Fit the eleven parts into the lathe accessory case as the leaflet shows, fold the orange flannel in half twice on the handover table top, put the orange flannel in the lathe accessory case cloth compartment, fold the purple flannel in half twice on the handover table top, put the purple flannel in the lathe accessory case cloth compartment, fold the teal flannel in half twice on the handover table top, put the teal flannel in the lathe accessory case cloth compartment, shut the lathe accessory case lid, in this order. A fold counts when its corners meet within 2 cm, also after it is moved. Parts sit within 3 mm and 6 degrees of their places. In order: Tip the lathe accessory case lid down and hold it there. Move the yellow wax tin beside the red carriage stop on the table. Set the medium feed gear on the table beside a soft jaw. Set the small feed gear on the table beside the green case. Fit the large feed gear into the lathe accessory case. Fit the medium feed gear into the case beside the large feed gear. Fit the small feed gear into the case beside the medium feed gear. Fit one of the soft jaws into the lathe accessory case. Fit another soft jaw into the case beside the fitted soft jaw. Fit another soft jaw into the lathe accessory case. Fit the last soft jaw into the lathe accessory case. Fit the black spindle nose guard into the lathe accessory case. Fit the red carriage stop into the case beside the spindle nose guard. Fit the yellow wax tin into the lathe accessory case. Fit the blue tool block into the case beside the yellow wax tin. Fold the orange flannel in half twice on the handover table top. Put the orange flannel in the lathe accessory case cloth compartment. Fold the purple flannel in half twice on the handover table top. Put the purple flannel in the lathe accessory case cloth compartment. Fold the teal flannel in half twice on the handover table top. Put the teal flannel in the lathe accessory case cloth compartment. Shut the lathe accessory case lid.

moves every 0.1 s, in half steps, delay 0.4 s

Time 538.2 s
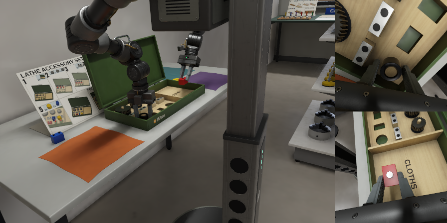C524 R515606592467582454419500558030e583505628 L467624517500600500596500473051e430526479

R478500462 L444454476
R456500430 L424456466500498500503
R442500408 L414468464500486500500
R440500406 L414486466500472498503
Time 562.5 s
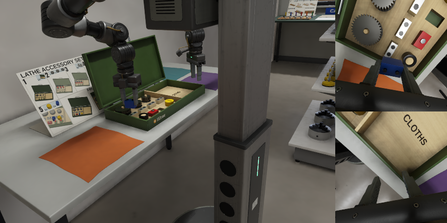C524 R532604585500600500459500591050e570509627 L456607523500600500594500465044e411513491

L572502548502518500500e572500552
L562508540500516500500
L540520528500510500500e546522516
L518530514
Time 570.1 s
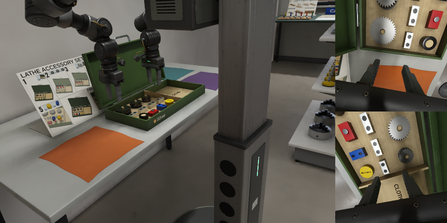C524 R479601570500600500425500566050e515507611 L438601523500600500575500434051e401503483

B498500476
R504500502 L504498502 B498500468
B497500460
R502500500 B496500452
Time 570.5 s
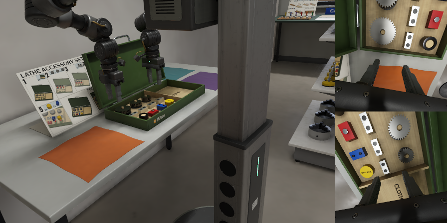C524 R480601570500600500425500567050e516508611 L438602523500600501575500434051e401503484

B495500445
L502500502 B495500439
B495500433
R504500502 B495500429
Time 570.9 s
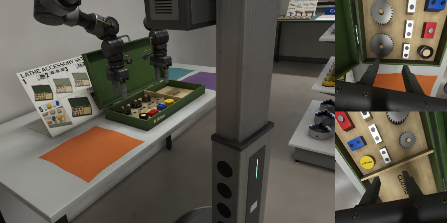C524 R490601575500600500432500573050e528508612 L444601532500600500568500427051e403503495

B494500424
B494501419
L502498498 B493501417
B493501414
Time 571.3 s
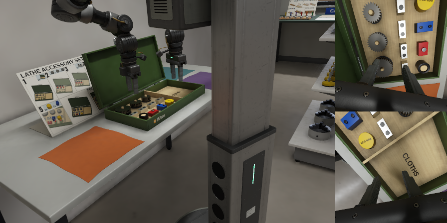C524 R510601581500600500446500584050e553508610 L457601547500600500554500416051e410503516

B493501413
B493501412
L500500500500502500500 B493501412
B493501412
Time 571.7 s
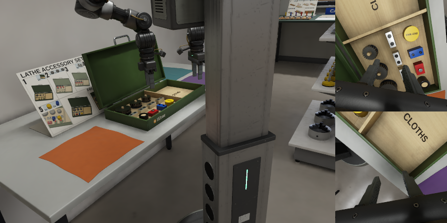C524 R536602583500600500467500594050e585508602 L477601562500600500533500406051e423503542

B494501413
B494501415
B494501419
B494501424
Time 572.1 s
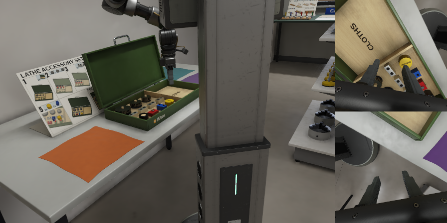C524 R564602577500600500492500600050e616508584 L502601572500600500508500400051e445503566

B494501429
L496500500 B494500433
B495500439
B496500445
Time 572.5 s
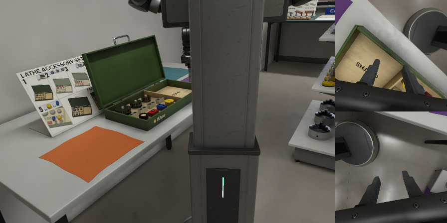C524 R590602566500600500516500599050e641508560 L528601576500600500484500401051e472503584

R498500500 B497500451
R498500502 B497500459
L498500500500498500500 B498500466
B498500475
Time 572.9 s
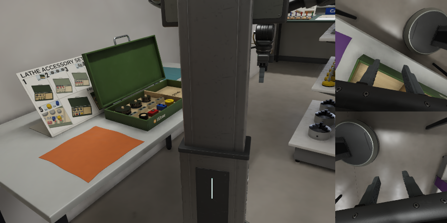C524 R606601553500600500533500594050e657508537 L547601574500600500466500406051e494503593

B499500484
R496500502 L496500502 B499500492
B496500498
B486500500
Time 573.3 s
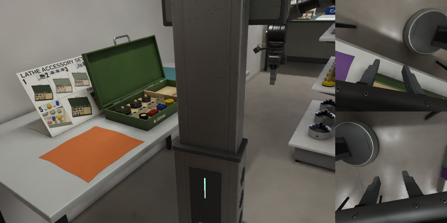C524 R615602545500600500544500590050e664508521 L559601572500600500456500410051e510503596

B473500501
R498496492 L498496492 B460500501
B449500502
B441500501
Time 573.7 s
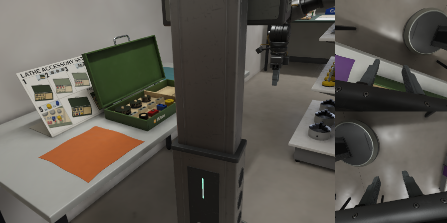C524 R616602542500600500546500589050e665508517 L560602571500600500454500411051e513503597

B435500501
B432500501
B432500502
B437500501
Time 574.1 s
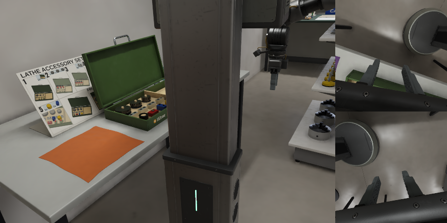C524 R609602527500600500546500589050e659508503 L553602556500600500454500411051e507503584

B443500501
B452500500
B462500501
B473500500
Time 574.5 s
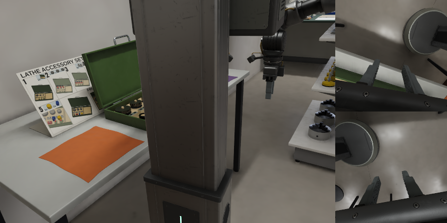C524 R596601503500600500546500589050e646508480 L539601531500600500455500411051e494503560

B487500500
B497500503
B501500508
B501500516
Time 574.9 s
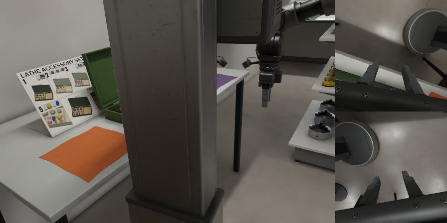C524 R587601485500600500545500589050e636508461 L530601514500600500455501411051e484503541

B501500524
B501500533
L494498498 B501500540
R498498502 B501500547
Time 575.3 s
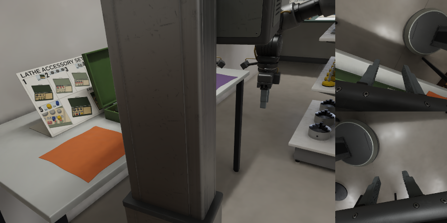C524 R585602486500600500544500590050e634508460 L529602513500600500456500410051e481503538

R498500504 B501500555
B502500561
B502500566
B502500571
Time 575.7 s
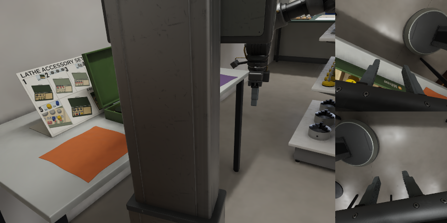C524 R577601493500600500535500594050e629508471 L517601514500600500465500406051e470503535

B502500575
B502500580
B502500583
B502500585
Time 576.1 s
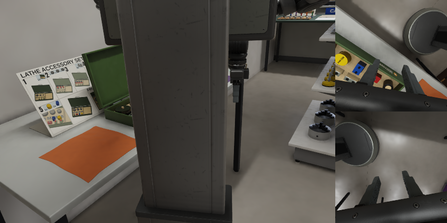C524 R560601504500600500518500598050e616508491 L498601515500600500482500402051e449503527

L498500498 B502500587
B502500589
B502500590
B502500590
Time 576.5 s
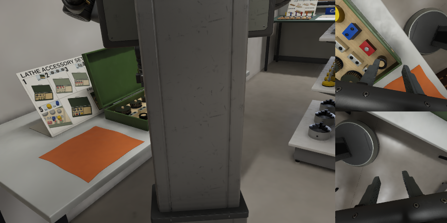C524 R536601514500600500495500600050e595508513 L474601510500600500505500400051e423503511

B502500588
B502500588
B502500584
B502500581
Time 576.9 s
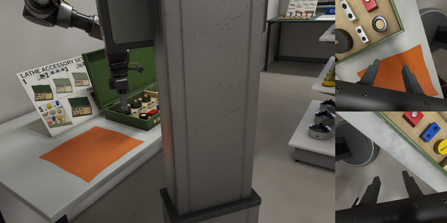C524 R509601518500600500470500595050e565508531 L449601498500600500530500405051e399503487

B502500576
B502500573
B502500567
B502500561
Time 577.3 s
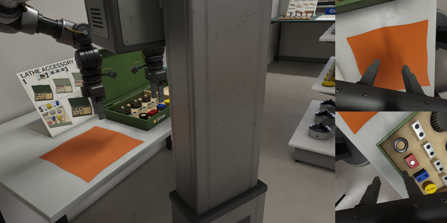C524 R481601515500600500448500585050e533508542 L428602481500600500552500415051e383503458

B502500555
L502498502 B501500548
B501500541
R502500500 B501500533
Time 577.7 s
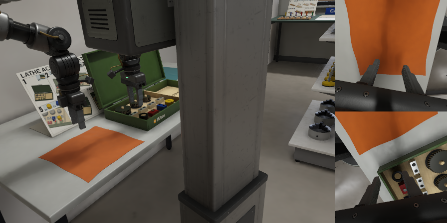C524 R460601507500600500432500573050e504508544 L414601464500600500568500427051e375503431

B501500527
R502500502 B500500518
R502500502 B500500511
L502500502
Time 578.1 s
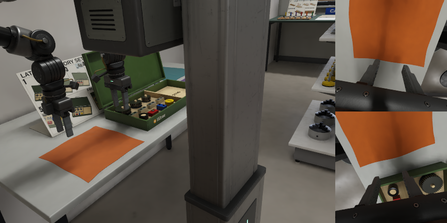C524 R447601500500600500423500563050e485508542 L408601451500600500577500437051e373503412

hold
hold
hold
R500500500
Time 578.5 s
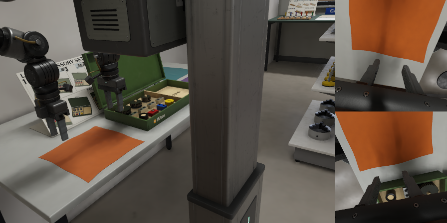C524 R443601497500600500420500560050e477508541 L406601446500600500580500440051e373503404

hold
hold
hold
R476516514 L478518514
